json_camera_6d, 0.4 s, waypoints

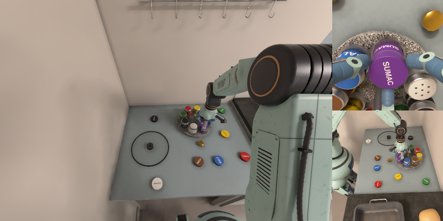R 224 80 749, 0 67 74, -99 13 -11, 51, tips 0 -33 146, 29 17 145, -28 17 145. Base. Camera 692, 0 -68 -74
{"arm": {"position": [0.224, 0.080, 0.749], "rotation": [0.172, 0.727, -0.665, -0.985, 0.128, -0.115], "gripper": 0.051, "thumb": [0.000, -0.033, 0.146], "index": [0.029, 0.017, 0.145], "middle": [-0.028, 0.017, 0.145]}, "base": [0.000, 0.000, 0.000]}

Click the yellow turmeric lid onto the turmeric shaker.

{"arm": {"position": [0.246, 0.058, 0.719], "rotation": [0.172, 0.727, -0.665, -0.985, 0.128, -0.114], "gripper": 0.078, "thumb": [0.000, -0.047, 0.147], "index": [0.041, 0.024, 0.147], "middle": [-0.040, 0.024, 0.147]}, "base": [0.000, 0.000, 0.000]}
